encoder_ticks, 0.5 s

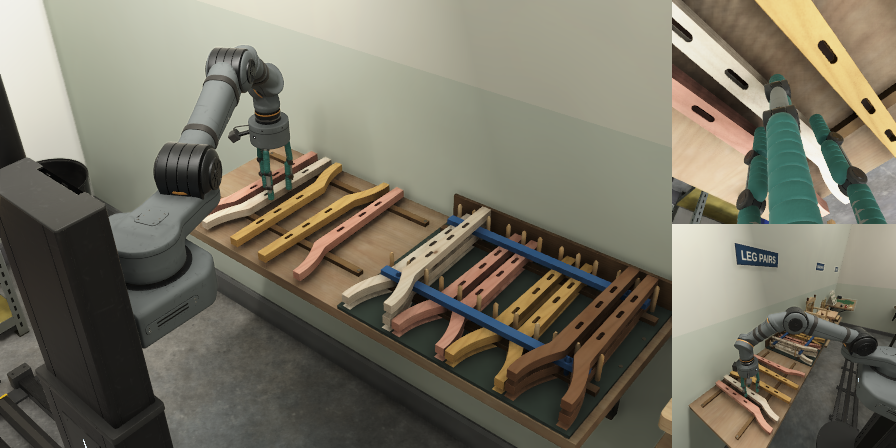R joints -18 -12 67 63 -15 59 14, 622 291 46, -1 0 -100, 0 -100 0, 57. Torso joints 784. Base. Camera -530 -1069 1159, 58 58 -57, 68 -73 -5
1838,1916,2806,2763,1873,2725,2203,57,784,0,0,2048

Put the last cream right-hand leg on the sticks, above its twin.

1837,1917,2830,2756,1880,2702,2209,57,784,0,0,2048
